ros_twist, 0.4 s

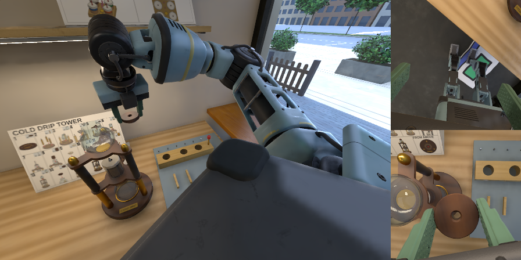R 481 -216 409, 36 -9 -93, -23 -97 1, 51. L 329 159 468, 0 0 -100, 0 -100 0, 110. Base. Head -50 38. Camera 95 -66 635, 51 -60 -62, -77 -64 0

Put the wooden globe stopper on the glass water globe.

right_twist: {linear: {x: 0.109, y: 0.181, z: 0.037}, angular: {x: 0.01, y: 0.01, z: 0.11}}
right_gripper: {position: 0.042}
left_twist: {linear: {x: 0.000, y: 0.000, z: 0.000}, angular: {x: 0.00, y: 0.00, z: 0.00}}
left_gripper: {position: 0.110}
cmd_vel: {linear: {x: 0.000, y: 0.000}, angular: {z: 0.000}}
head: {pan: 0.00, tilt: 0.00}
